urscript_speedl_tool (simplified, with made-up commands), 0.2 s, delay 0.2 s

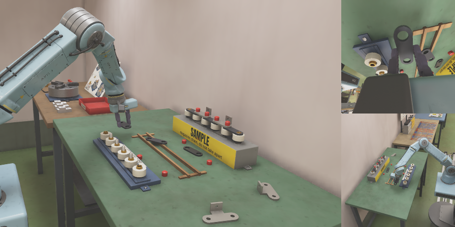R -179 388 1168, 16 99 2, 84 -14 53, 29. Base. Camera 454, 1 28 96, 100 -5 0

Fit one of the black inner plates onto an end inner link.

speedl(in_tool([-0.103, -0.138, -0.061, 0.24, 0.11, 0.08]), a=5)
rq_move(252)
set_base([0.000, 0.000, 0.00])
